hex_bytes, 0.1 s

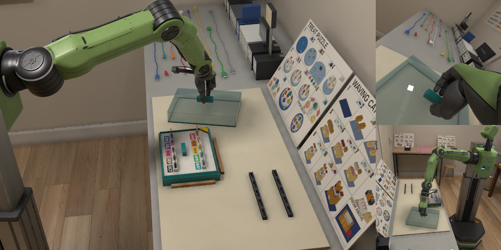R 15 896 1523, 5 100 -1, 19 0 98, 27, tips 15 26 124, 24 68 125, 7 68 125, -10 40 66. Base. Camera 1789, -3 55 83, 100 5 0

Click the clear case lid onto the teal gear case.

805803804800800800B5F800800800800800800800800800800800800800800800
